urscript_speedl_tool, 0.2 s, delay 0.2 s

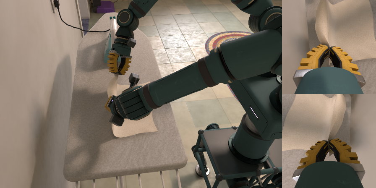R -88 542 714, -21 73 -65, -79 -52 -33, 2. L -76 543 518, -34 73 59, 84 52 -16, 2. Camera 1514, 0 68 73, 100 0 0

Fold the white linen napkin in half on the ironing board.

speedl(in_tool([0.041, -0.079, -0.007, -0.05, 0.04, -0.68]), a=5) # right
rq_move(239) # right
speedl(in_tool([0.043, 0.078, -0.009, 0.05, 0.05, 0.67]), a=5) # left
rq_move(243) # left
